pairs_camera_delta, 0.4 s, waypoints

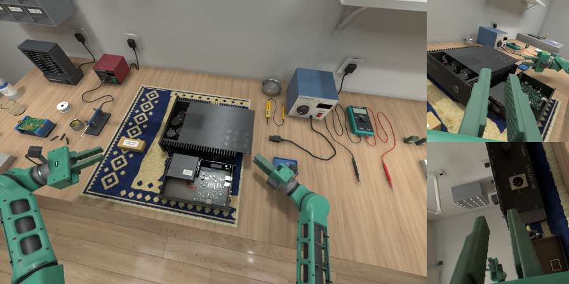R 158 57 662, -68 -62 40, 4 51 86, 24. L -336 31 528, 90 -37 21, 43 78 -45, 18. Base. Head 10 60. Camera 698, 0 -50 -87

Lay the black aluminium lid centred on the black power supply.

R: position x=+7 y=-33 z=-41 rotation rx=-7.1 ry=+20.3 rz=-15.2 grip=+40 | L: position x=+0 y=+0 z=+0 rotation rx=+0.0 ry=+0.1 rz=-0.1 | head pan=+0.1 tilt=+0.0
